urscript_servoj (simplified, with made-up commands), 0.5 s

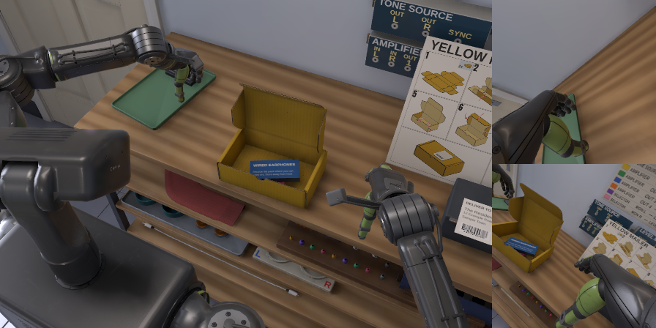R joints 81 89 -66 127 85 -55 32, 424 -291 925, 13 22 -97, 96 22 18, 96, tips 15 -12 123, 21 106 124, 4 106 125, -13 107 122, -28 103 103. L joints 103 45 -99 92 68 -70 55, 595 229 889, -1 5 -100, -100 -7 1, 63, tips 15 -8 125, 21 -85 126, 4 -86 125, -13 -86 122, -28 -89 109. Torso joints 269. Base. Camera -146 -391 1704, 55 35 -76, 48 -88 -6
right: servoj([1.4062, 1.5464, -1.1526, 2.2166, 1.4816, -0.9617, 0.5570])
right: rq_move(0)
right: set_thumb([0.015, -0.012, 0.123])
right: set_index([0.021, 0.106, 0.124])
right: set_middle([0.004, 0.106, 0.125])
right: set_ring([-0.013, 0.107, 0.122])
right: set_little([-0.028, 0.103, 0.103])
left: servoj([1.8041, 0.7780, -1.7228, 1.6014, 1.1949, -1.2150, 0.9595])
left: rq_move(88)
left: set_thumb([0.015, -0.008, 0.125])
left: set_index([0.021, -0.085, 0.126])
left: set_middle([0.004, -0.086, 0.125])
left: set_ring([-0.013, -0.086, 0.122])
left: set_little([-0.028, -0.089, 0.109])
set_torso([0.269])
set_base([0.000, 0.000, 0.0000])

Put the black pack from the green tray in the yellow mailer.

right: set_little([-0.028, 0.105, 0.102])
left: servoj([1.7039, 0.6886, -1.6410, 1.0101, 1.4735, -1.0018, 0.2090])
left: rq_move(87)
left: set_index([0.021, -0.086, 0.126])
left: set_little([-0.027, -0.088, 0.109])
set_base([0.000, 0.000, 0.0001])
